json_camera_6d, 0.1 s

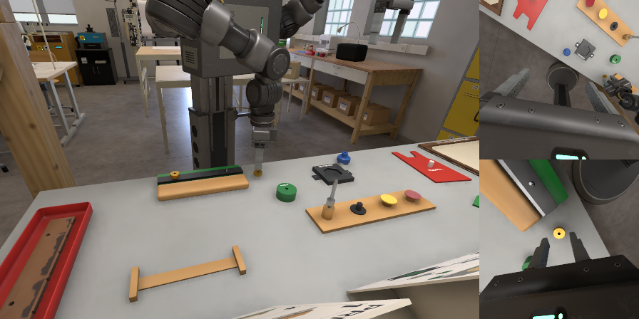R 58 6 737, -3 87 49, 11 -48 87, 40. L 407 -337 685, -3 87 49, -81 26 -52, 110. Camera 414, 3 -87 -49
{"right": {"position": [0.058, 0.006, 0.737], "rotation": [-0.993, -0.077, 0.084, 0.111, -0.482, 0.869], "gripper": 0.040}, "left": {"position": [0.407, -0.337, 0.685], "rotation": [0.579, 0.410, -0.704, -0.815, 0.264, -0.516], "gripper": 0.110}}

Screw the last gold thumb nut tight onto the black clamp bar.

{"right": {"position": [0.058, 0.009, 0.739], "rotation": [-0.993, -0.077, 0.086, 0.113, -0.482, 0.869], "gripper": 0.040}, "left": {"position": [0.407, -0.337, 0.685], "rotation": [0.581, 0.410, -0.703, -0.814, 0.265, -0.518], "gripper": 0.110}}
